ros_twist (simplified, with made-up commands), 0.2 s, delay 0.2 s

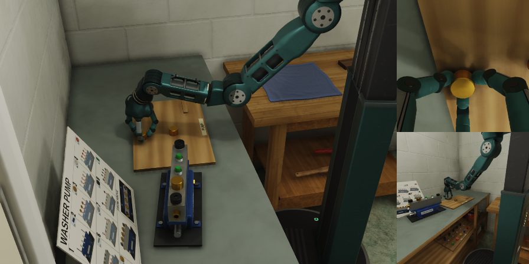R 631 -6 29, 0 0 -100, -89 45 0, 27, tips 0 -23 152, 20 11 152, -17 10 152. Base. Camera 333 1253 934, 6 -82 -57, -100 -7 -2

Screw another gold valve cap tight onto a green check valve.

twist: {linear: {x: -0.062, y: 0.123, z: 0.151}, angular: {x: 0.00, y: -0.01, z: 0.30}}
gripper: {position: 0.012}
thumb: {thumb_x: 0.000, thumb_y: 0.000, thumb_z: 0.000}
index: {index_x: 0.000, index_y: 0.000, index_z: 0.000}
middle: {middle_x: 0.000, middle_y: 0.000, middle_z: 0.000}
cmd_vel: {linear: {x: 0.000, y: 0.000}, angular: {z: 0.00}}
